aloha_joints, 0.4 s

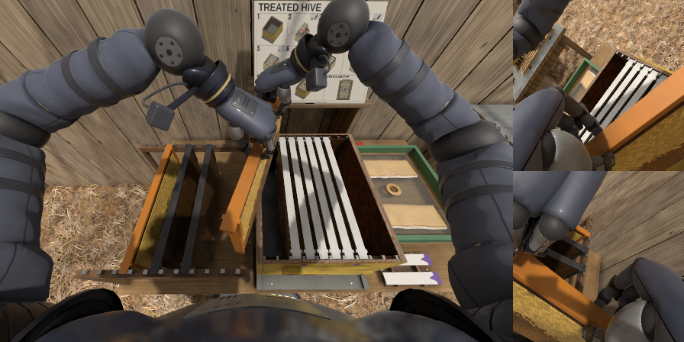R joints 79 31 -57 104 82 -81 -7, 518 -36 511, 14 -4 -99, 29 96 0, 9, tips 15 31 124, 15 64 125, 7 45 62, -10 43 56, -22 42 51. L joints 90 35 -70 118 107 -70 -25, 384 4 511, 13 -4 -99, 28 96 0, 8, tips 16 -32 124, 16 -65 125, 7 -45 62, -10 -43 56, -22 -42 51. Torso joints 674. Base. Head 0 54. Camera 126 1 807, 58 0 -81, 0 -100 0
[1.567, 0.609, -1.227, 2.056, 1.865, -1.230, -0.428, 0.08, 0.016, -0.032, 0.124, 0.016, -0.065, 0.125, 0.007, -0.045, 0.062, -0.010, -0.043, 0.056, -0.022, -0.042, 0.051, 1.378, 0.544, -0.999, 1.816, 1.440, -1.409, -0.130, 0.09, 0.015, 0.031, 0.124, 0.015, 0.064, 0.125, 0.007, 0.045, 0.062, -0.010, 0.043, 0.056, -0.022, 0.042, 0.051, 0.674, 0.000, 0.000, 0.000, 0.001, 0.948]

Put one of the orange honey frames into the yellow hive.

[1.573, 0.610, -1.222, 2.062, 1.868, -1.231, -0.421, 0.00, 0.020, -0.072, 0.101, 0.023, -0.025, 0.102, 0.007, -0.045, 0.062, -0.011, -0.042, 0.056, -0.021, -0.041, 0.052, 1.384, 0.543, -0.998, 1.824, 1.441, -1.414, -0.120, 0.00, 0.021, 0.072, 0.102, 0.024, 0.021, 0.100, 0.007, 0.045, 0.062, -0.010, 0.044, 0.055, -0.022, 0.042, 0.051, 0.675, 0.000, 0.000, -0.216, 0.001, 0.948]
